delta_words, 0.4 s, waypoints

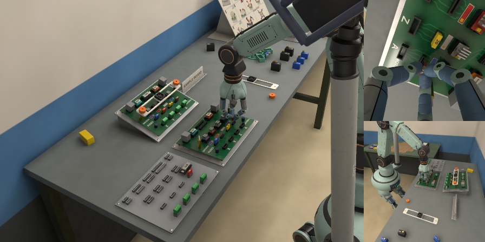R 137 774 1089, 1 100 2, -82 0 57, 0, tips 0 -11 145, 4 4 144, -5 5 144. Base. Camera 820, -3 59 81, 100 6 0

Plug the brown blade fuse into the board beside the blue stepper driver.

R right 1 down 10 near 1 tipaway 1 open 25t500525485i475483476m526483477 B500500500
